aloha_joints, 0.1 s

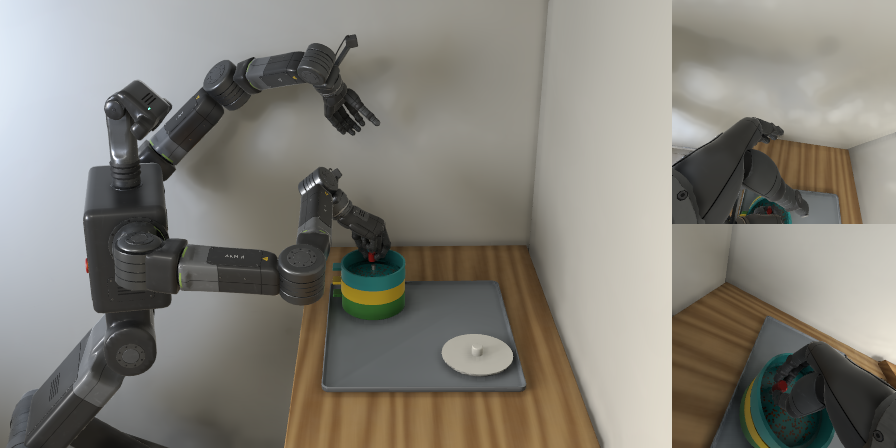R joints 87 20 -76 96 44 -100 94, 559 -46 126, 12 10 -99, 91 -42 6, 10, tips 15 32 124, 24 56 125, 6 59 125, -10 42 59, -22 41 54. L joints 135 5 -101 59 -90 106 -20, 580 66 414, 66 -20 -73, 10 -93 34, 96, tips 15 12 123, 21 -106 124, 4 -106 125, -13 -107 122, -28 -104 102. Torso joints 274. Base. Camera 112 -1762 1055, 19 88 -43, 98 -22 -3
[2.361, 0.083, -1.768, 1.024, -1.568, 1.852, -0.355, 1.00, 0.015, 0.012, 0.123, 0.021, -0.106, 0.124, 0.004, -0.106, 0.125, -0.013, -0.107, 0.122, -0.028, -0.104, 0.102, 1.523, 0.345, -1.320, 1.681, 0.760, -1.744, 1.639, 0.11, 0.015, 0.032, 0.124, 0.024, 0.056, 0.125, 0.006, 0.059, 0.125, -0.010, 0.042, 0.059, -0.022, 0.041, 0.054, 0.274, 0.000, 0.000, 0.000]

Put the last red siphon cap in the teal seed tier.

[2.361, 0.083, -1.768, 1.023, -1.568, 1.852, -0.355, 1.00, 0.015, 0.012, 0.123, 0.021, -0.106, 0.124, 0.004, -0.106, 0.125, -0.013, -0.107, 0.122, -0.028, -0.104, 0.102, 1.521, 0.346, -1.321, 1.679, 0.759, -1.741, 1.637, 0.00, 0.016, 0.037, 0.123, 0.023, 0.052, 0.124, 0.006, 0.056, 0.124, -0.011, 0.042, 0.059, -0.021, 0.040, 0.054, 0.274, 0.000, 0.000, 0.000]
